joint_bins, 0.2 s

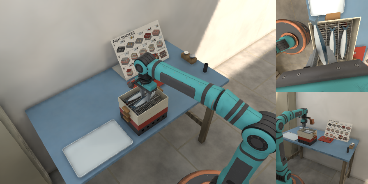R joints -26 -7 99 1 88 93, 532 229 1037, 0 1 -100, 92 39 0, 30. Base. Camera -237 556 1933, 65 -24 -72, -38 -92 -3

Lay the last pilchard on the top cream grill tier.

132 127 134 128 123 135 65 128 128 128
